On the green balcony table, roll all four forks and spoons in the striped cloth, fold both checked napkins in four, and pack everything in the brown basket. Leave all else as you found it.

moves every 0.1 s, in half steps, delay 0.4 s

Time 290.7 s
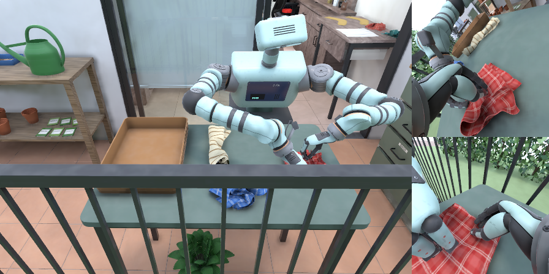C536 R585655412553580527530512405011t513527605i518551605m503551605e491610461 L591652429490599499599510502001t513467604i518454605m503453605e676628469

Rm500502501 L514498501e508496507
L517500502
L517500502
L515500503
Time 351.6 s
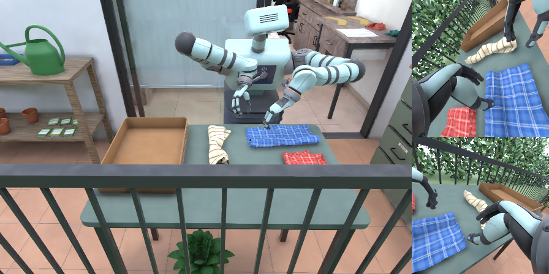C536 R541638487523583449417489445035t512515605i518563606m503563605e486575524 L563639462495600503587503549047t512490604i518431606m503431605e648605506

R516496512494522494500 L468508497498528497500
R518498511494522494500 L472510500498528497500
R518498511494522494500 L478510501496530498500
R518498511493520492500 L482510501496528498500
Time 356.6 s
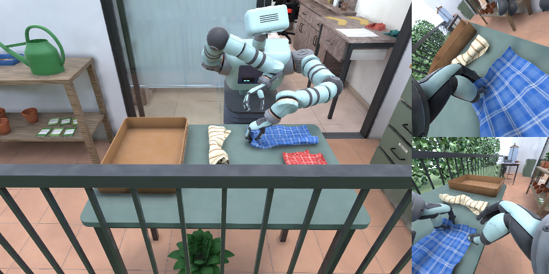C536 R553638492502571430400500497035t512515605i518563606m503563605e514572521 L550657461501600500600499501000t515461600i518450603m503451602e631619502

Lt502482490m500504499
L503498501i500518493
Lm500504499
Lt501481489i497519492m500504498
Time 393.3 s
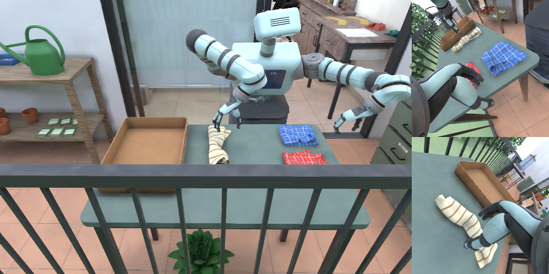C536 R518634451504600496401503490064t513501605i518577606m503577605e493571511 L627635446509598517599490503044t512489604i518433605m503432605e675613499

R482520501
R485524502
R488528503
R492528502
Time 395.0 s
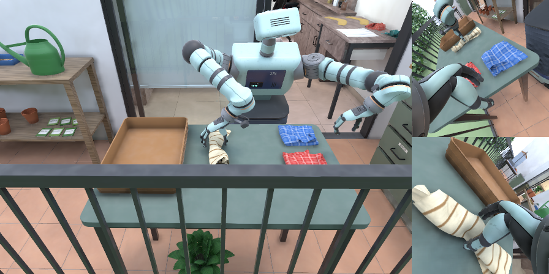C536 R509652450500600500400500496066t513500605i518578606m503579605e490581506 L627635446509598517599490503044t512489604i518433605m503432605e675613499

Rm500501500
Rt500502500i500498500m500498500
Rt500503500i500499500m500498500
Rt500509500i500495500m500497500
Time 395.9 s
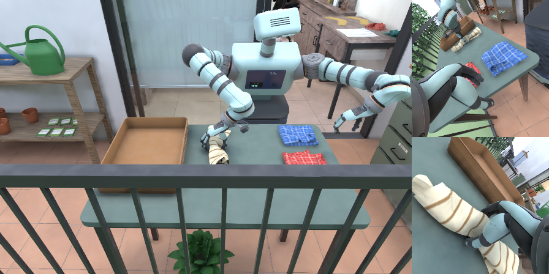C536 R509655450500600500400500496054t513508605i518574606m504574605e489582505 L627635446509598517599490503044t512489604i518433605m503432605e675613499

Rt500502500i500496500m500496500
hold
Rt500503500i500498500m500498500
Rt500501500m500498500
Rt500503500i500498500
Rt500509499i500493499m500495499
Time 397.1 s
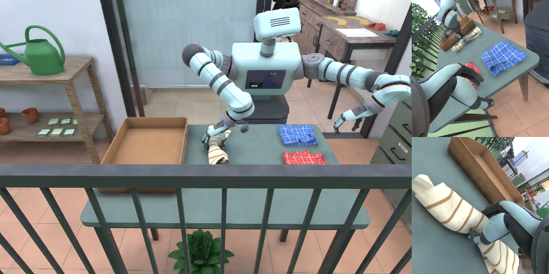C536 R509655450500600500400500496035t513516604i518564605m504565605e489582505 L627635446509598517599490503044t512489604i518433605m503432605e675613499

Rt501516496i500489498m500495499
Rm500495499
Rt501511497i500493499m500495500
Ri499493498m500495499
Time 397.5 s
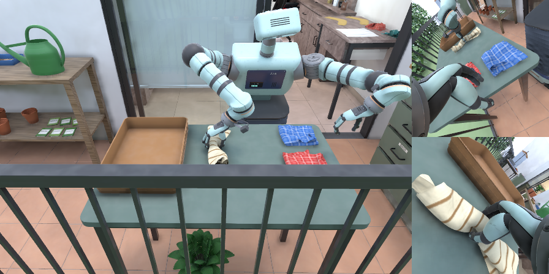C536 R509655450500600500400500496026t513522604i518558605m504561604e489582505 L627635446509598517599490503044t512489604i518433605m503432605e675613499

Rt501507498
Rt500507498i500494498m500496499
Rt501508498i500494499m500496500
hold
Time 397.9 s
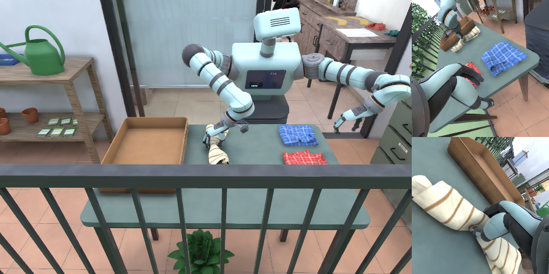C536 R509655450500600500400500496008t514533601i518551604m504556604e489583505 L627635446509598517599490503044t512489604i518433605m503432605e675613499

Rt501508497i500493498m500496499
Rt501509497i500492498m500495499
hold
Rt501510496
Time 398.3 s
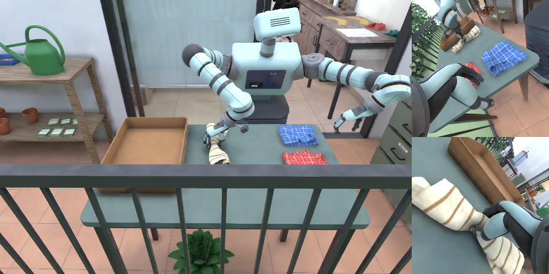C536 R509655450500600500400500496004t514534602i517549604m504553604e489582505 L627635446509598517599490503044t512489604i518433605m503432605e675613499

Rt501511496i499492497m500496499
Rm500496499
Rm500496499
hold
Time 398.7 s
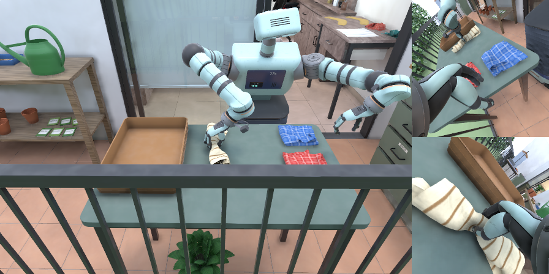C536 R509655450500600500400500496003t513534602i518547604m504551604e489582505 L627635446509598517599490503044t512489604i518433605m503432605e675613499

Rt501512496m500496499
hold
Ri499492497m500496498
Ri499491497m500495498
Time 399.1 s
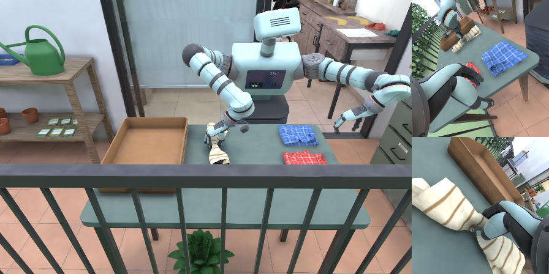C536 R509655450500600500400500496003t513534602i518547604m504551604e489582505 L627635446509598517599490503044t512489604i518433605m503432605e675613499

hold
hold
Rt502512495
hold
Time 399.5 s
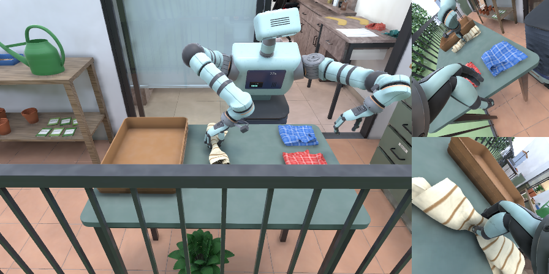C536 R509655450500600500400500496002t513534603i517547604m503550604e489582505 L627635446509598517599490503044t512489604i518433605m503432605e675613499

L496496500t500501500i500499500
R499496503 L477498492496500500500
R499492503501500502500 L458500483492502502500m500499500
R498490501 L449500479490502503500
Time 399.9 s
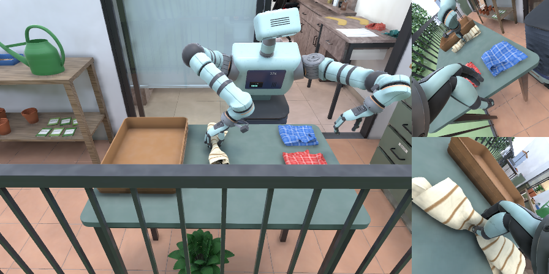C536 R509655450500600500400500496002t513534603i517547604m503549604e489582505 L627635446509598517599490503044t512489604i518433605m503432605e675613499

R500488500 L449500479490502503500
R501486502t501513495 L450502481489502502500
R499484503 L450502481489502502500t500501500i500499500m500499500
R499484503497500502500i500490496 L450500481489502504500
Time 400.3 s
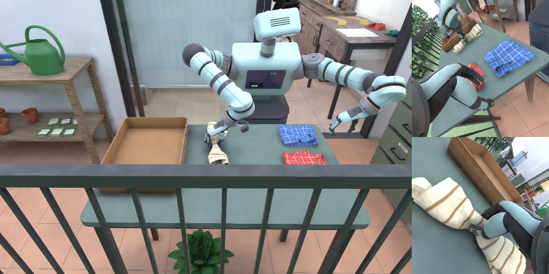C536 R509655449499600501400499496001t513534603i517547605m503549604e490582506 L620636442508599513600491502045t512490604i518432605m503432605e670614496

R499484503m500496499 L450500481489502504500
R501482502498500504500 L451502480490500503500
R501480502498500504500 L450502481489500502500t500501500i499499500
R499478503498500504500m501496498 L450500481489502502500
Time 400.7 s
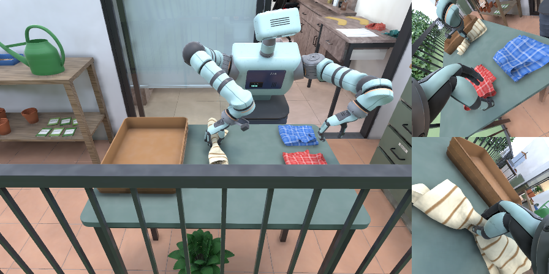C536 R509652449499600500400499496001t513535603i517547605m503549604e490581506 L608637436507600505600493501046t512490604i518431605m503431605e662615492

R499478503498500504500 L451500480490502503500m500499500
R499478503495500503500 L451502480489502504500i500499500
R499476503495500503500 L450502481489502504500t501501500
R499474503498500504500m500496499 L450500481489502502500
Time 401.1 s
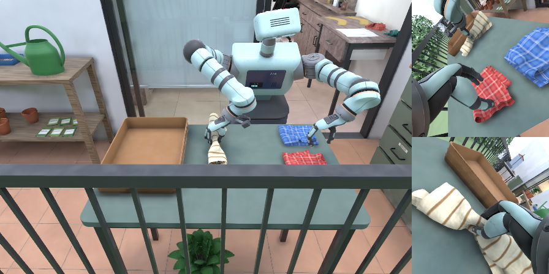C536 R509649449496600498400496496001t513534603i517547605m503548604e491578507 L597638431505600498600495501048t512491604i518430605m503431605e653616489

R499474503498500504500 L455500482489502502500
R501482502 L472498491
R501492502 L491498501
hold
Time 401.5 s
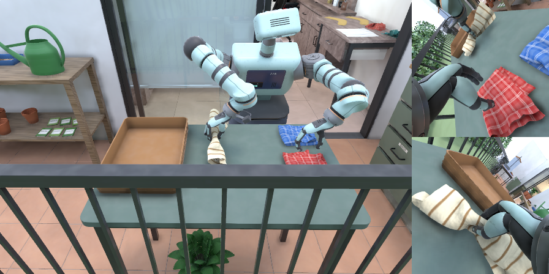C536 R508644449494600495400493496001t513534603i517547605m504548604e492576508 L586639425503600491600497499049t513491604i517430605m503430605e643616487

hold
hold
hold
L503496505
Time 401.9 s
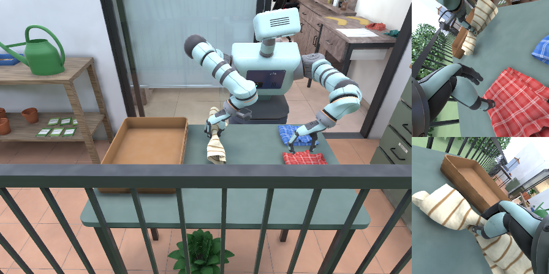C536 R508643449493600494400493496001t513534603i517547605m504548604e492575509 L582639423502599488600498499049t513492604i517430605m503430605e639615486

L506496506
hold
hold
hold
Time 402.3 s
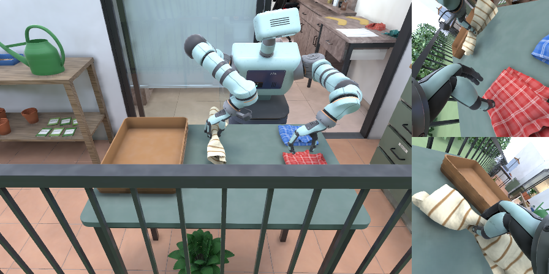C536 R508643449493600494400493496001t513534603i517547605m504548604e492575509 L582639424502599488600498499049t513492604i517430605m503430605e640615486

R499478503497500502500t502515494i500488496m500495498
R499462503495500503500t502517493i500488495
R499458503495500503500t502518492i500487495
R498460504495500503500m500494498
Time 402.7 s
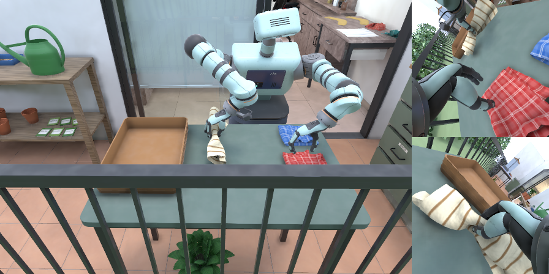C536 R508643449493600494400493496001t513534603i517547605m504548604e492575509 L583639424502599488600498499049t513492604i517430605m503430605e640615486

R495462503495500503500
R494466501495500503500i499487494
R494468501493500504500
R491472501493500504500
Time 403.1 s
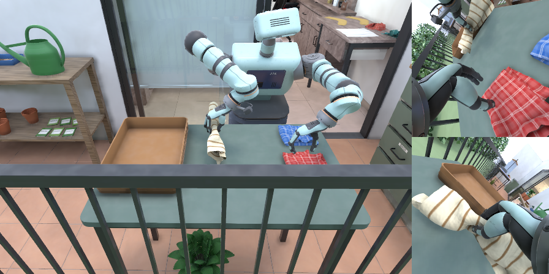C536 R508635449491599491401490496000t513534603i518547605m503548605e493571512 L583639424502599488600498499049t513492604i517430605m503430605e640615486

R489476502496500505500e497502499
R489480502496500505500e492506498
R482482501496500505500e489508497
R473484502496500505500
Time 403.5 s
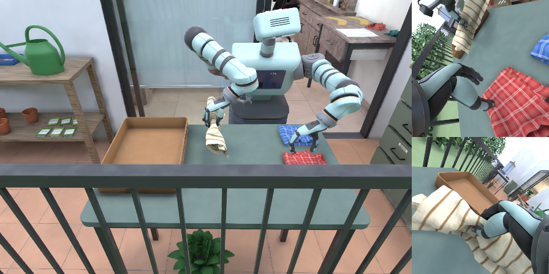C536 R506629448488598486401488497000t513534604i518546605m503547605e492568514 L583639424502599488600498499049t513492604i517430605m503430605e640615486

R461488500499500505500
R449488499499502505500
R437486499499502505500
R431488500499500505500e467514510
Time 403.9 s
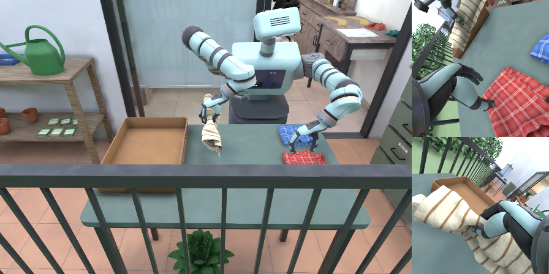C536 R502626448485598484401485497000t513534604i518546605m503547605e490568515 L583639424502599488600498499049t513492604i517430605m503430605e640615486

R428488500499500505500e461522509 L500496504
R427490501500502507500e466520508
R428492500498502508500
R433494499497500506500
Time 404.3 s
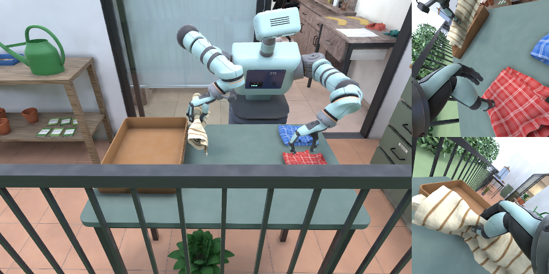C536 R488624447481597483402481498000t513534604i518546605m503547605e482569519 L583639424502599488600498499049t513492604i517430605m503430605e640615486

R436496500499500505500
R436498500500500507500
R436500500500500507500
R436502500499500505500
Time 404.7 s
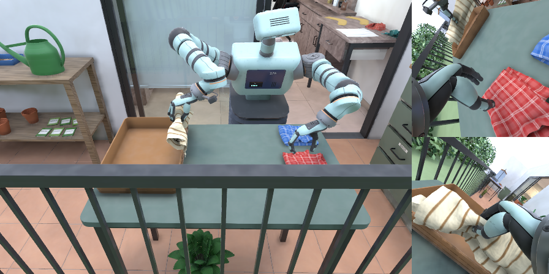C536 R472623447477596482403476499000t513534604i518546605m503547605e475572523 L582639424502599488600498499049t513492604i517430605m503430605e640615486

R433504499499500505500
R436506500500500507500
R440508500500500507500
R445508501499500505500
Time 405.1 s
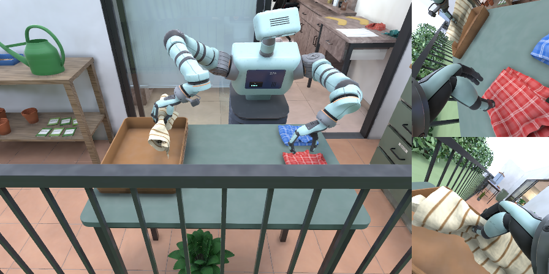C536 R456624446473595482404472499000t513534604i518546605m503547605e469575526 L582639424502599488600498499049t513492604i517430605m503430605e640615486

R453508502499500505500
R462508501500500507500
R470510504
R476512502499500503500t502519492
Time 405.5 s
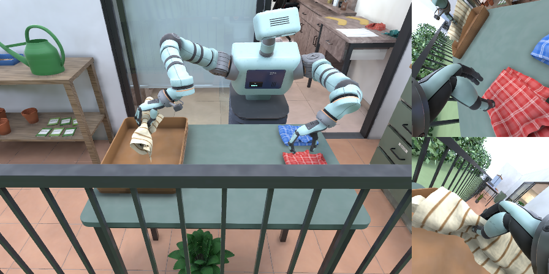C536 R442627445469593483405468499000t513534604i518546605m503547605e465579527 L582639424502599488600498499049t513492604i517430605m503430605e640615486

R479514503499500503500
R480516502499500503500
R483520503499500503500i498486494
R488520503499500503500
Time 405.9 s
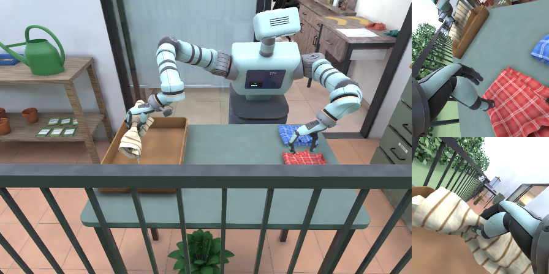C536 R434631445466592483406465499000t513534604i518546605m503547605e463582527 L582639424502599488600498499049t513492604i517430605m503430605e640615486

R492520502499498503500
R498520504t503519491m501494497
R506520503499500503500
R517520502
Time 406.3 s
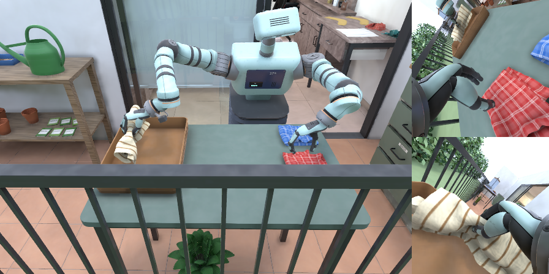C536 R430636445464592483407464499000t512534604i516546605m503547605e462584527 L582639424502599488600498499049t513492604i517430605m503430605e640615486

R527522503
R532520503
R533514502501500497500
R532512503
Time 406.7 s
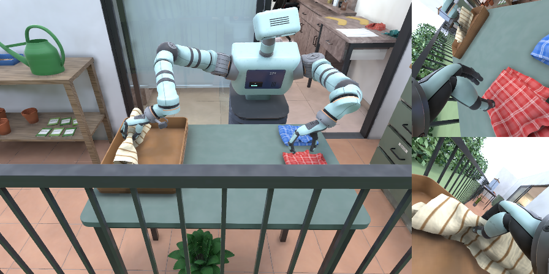C536 R430642445463591482408462499000t511534604i514546605m504547605e462587525 L582639424502599488600498499049t513492604i517430605m503430605e640615486

R532510503503502498500
R532508500
R532506500503502498500
R532504500
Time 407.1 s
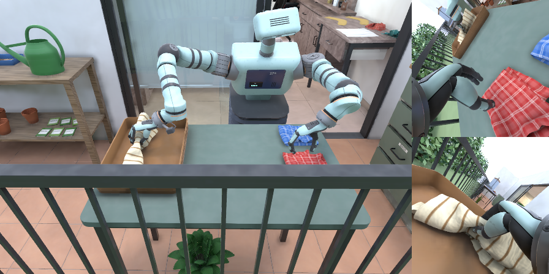C536 R437647445464592483407463499000t511534604i514546605m504547605e464587523 L582639424502599488600498499049t513492604i517430605m503430605e640615486

R531502501505500493500
R531502501505500485500
R529502502506502483500
R526502501506502483500
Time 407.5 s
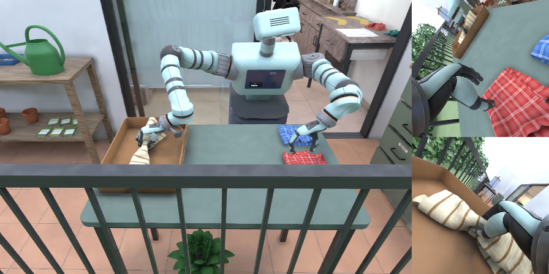C536 R444650444464592485407464499000t511534604i514546605m504547605e467587519 L582639424502599488600498499049t513492604i517430605m503430605e640615486

R526500501506502483500
R526498501504502484500
R523498500504500484500
R522498501505500481500
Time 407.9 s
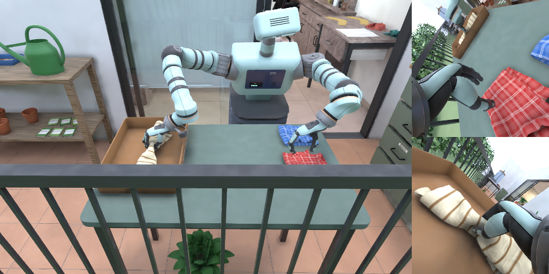C536 R449652444474596490403474499000t511534604i514546605m504547605e467587518 L582639424502599488600498499049t513492604i517430605m503430605e640615486

R522498501505500481500
R520498502505500481500
R520498502505500481500
R517496502503500482500
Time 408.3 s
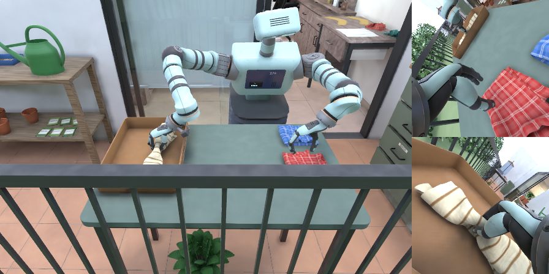C536 R455653444489599494401489499000t511534604i514546605m504547605e468588518 L582639424502599488600498499049t513492604i517430605m503430605e640615486

R510496501503500489500
hold
hold
R502494503
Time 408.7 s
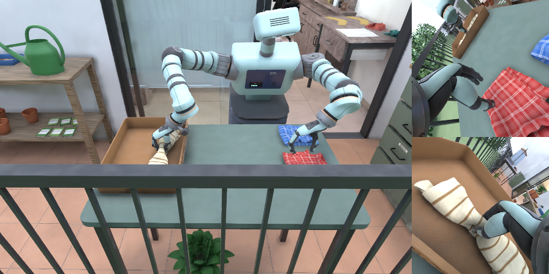C536 R460653444503600498400503499000t511534604i514546605m504547605e467589518 L582639424502599488600498499049t513492604i517430605m503430605e640615486

hold
hold
R504494502
R505494504
hold
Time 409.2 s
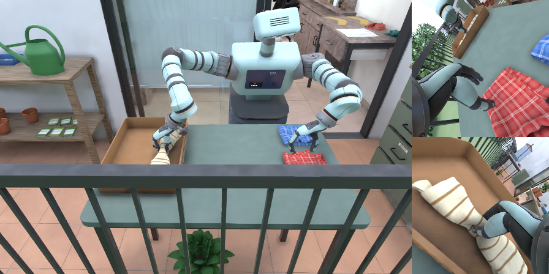C536 R460653444505600498400505499000t511534604i514546605m504547605e468589517 L582639424502599488600498499049t513492604i517430605m503430605e640615486

hold
hold
hold
R506494503500498496500
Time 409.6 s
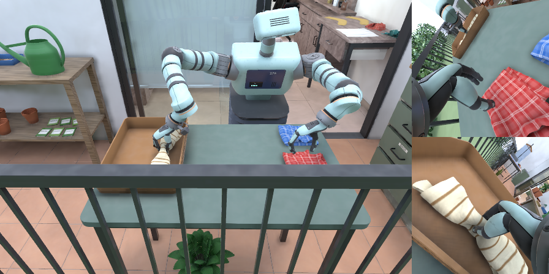C536 R460653444505600498400505499000t511534604i514546605m504547605e468589517 L582639424502599488600498499049t513492604i517430605m503430605e640615486

R511496503501496490500
R513496502503496489500
R512496500501496490500
R510496501501496490500
R505498501501496490500
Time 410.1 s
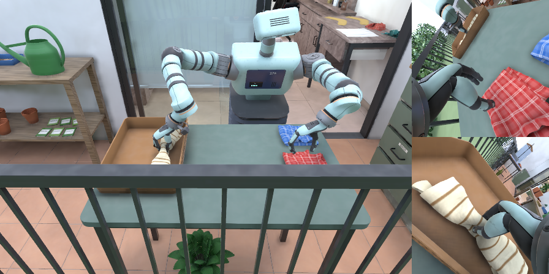C536 R461653444508600499400507498000t511534604i514546605m504547605e467589518 L582639424502599488600498499049t513492604i517430605m503430605e640615486

Rt503514494i503489496m500496498
R502496503501500502500t502503499i503497499m499500500
R502494503500500504500t501495500i503504500m499504500
R501494502499500505500t500495501m500503501
